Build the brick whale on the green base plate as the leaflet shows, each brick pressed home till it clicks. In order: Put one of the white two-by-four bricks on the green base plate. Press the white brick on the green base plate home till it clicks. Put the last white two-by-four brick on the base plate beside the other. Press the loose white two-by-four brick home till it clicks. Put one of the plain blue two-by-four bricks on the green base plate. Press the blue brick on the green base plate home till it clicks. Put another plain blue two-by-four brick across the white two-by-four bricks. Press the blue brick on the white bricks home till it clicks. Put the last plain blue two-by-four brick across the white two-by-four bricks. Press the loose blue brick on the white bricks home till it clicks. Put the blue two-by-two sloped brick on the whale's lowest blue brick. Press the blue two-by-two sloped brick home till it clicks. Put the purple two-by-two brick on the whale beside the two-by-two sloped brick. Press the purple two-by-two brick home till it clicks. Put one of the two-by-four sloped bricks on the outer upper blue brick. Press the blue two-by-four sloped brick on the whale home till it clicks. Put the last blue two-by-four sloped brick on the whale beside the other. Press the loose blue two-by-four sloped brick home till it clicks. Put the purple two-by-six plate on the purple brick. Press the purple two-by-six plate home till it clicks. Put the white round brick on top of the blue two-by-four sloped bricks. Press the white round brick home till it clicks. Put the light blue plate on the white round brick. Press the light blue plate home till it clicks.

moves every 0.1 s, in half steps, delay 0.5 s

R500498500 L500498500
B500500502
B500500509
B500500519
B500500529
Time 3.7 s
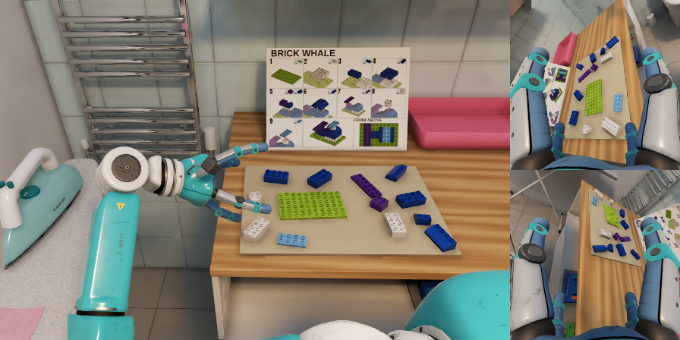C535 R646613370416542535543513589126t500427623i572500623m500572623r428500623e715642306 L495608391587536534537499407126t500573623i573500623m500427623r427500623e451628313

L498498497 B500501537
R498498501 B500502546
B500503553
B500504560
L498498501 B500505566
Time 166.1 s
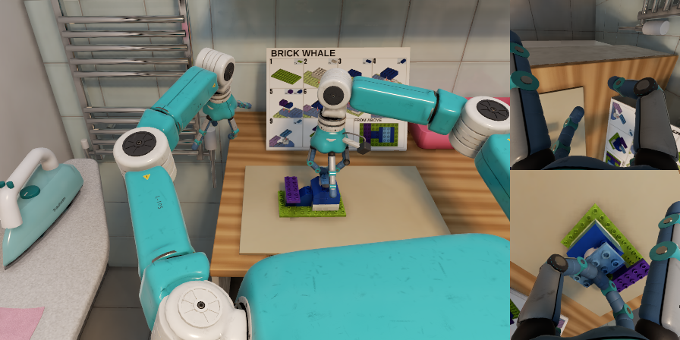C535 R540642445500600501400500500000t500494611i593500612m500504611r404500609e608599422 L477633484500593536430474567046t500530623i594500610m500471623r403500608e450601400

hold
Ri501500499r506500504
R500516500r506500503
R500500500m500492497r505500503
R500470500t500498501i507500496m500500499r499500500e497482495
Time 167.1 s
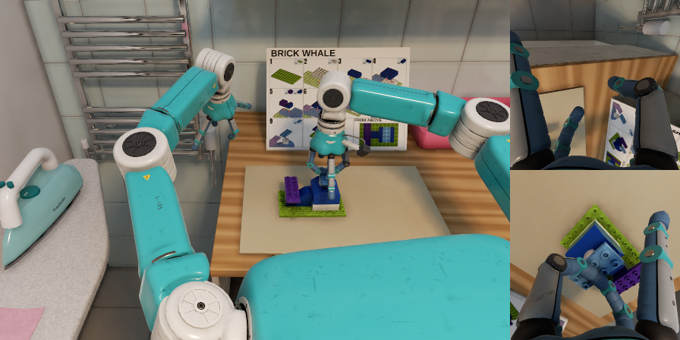C535 R540643445501600501400501500000t500494609i581500620m500503609r419500619e607599422 L477633484500593536430474567046t500530623i594500610m500471623r403500608e450601400

R553476456518500511500t500487502i502500498m500518505
R564492450515500510500t500481509m500524512
R564498450515500510500t500479511m500521511
R557498454518500511500m500514507
R542498465517500509500
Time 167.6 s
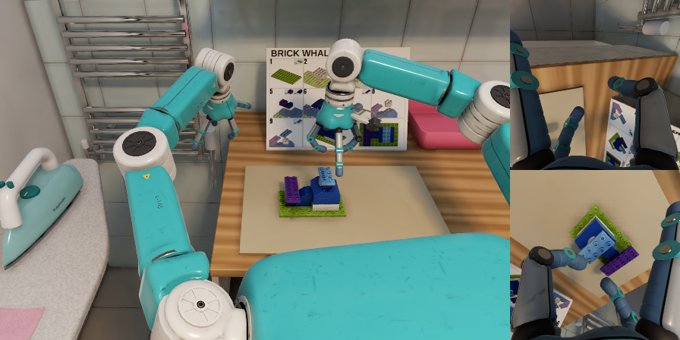C535 R542625443498600504400498500025t500480612i594500610m500518611r406500611e610589419 L477633484500593536430475567046t500530623i594500610m500471623r403500608e450601400

R527500475511500508500
R512498489m500501500
hold
R499498498
hold
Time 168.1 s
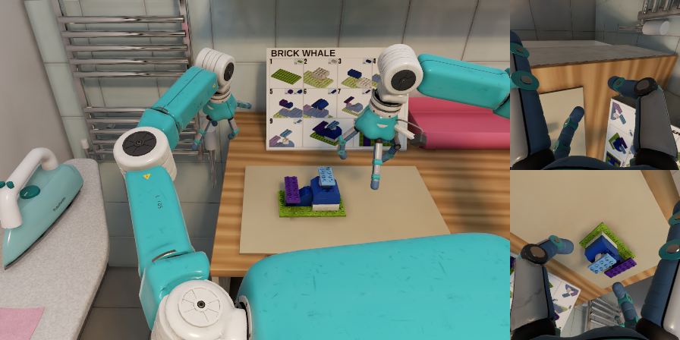C535 R559622430486597522401486498077t500455623i596500608m500545623r404500609e638588414 L477633484500593536430475567046t500530623i594500610m500471623r403500608e450601400

hold
hold
hold
hold
hold
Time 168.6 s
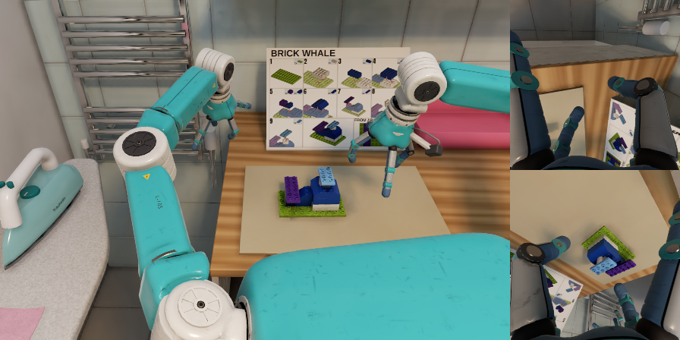C535 R561622428484595525401484498080t500454623i596500608m500547623r404500609e641588413 L477633484500593536430475567046t500530623i594500610m500471623r403500608e450601400

hold
hold
hold
hold
hold
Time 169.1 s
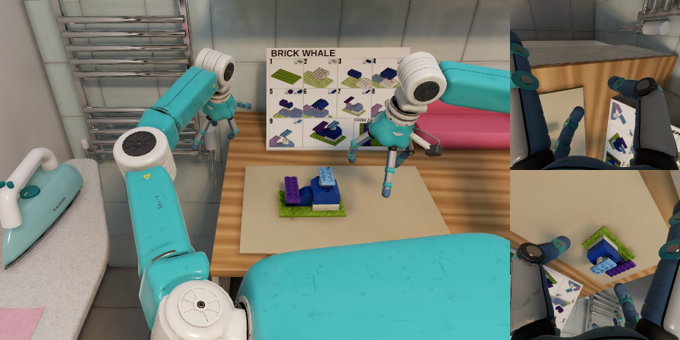C535 R561622428484596525401484498080t500454623i596500608m500547623r404500609e640588413 L477633484500593536430475567046t500530623i594500610m500471623r403500608e450601400

hold
hold
hold
hold
hold
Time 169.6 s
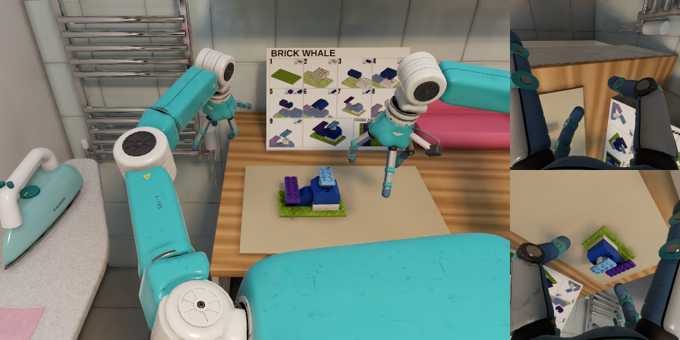C535 R561622428484596525401484498080t500454623i596500608m500547623r404500609e640588413 L477633484500593536430474567046t500530623i594500610m500471623r403500608e450601400

done
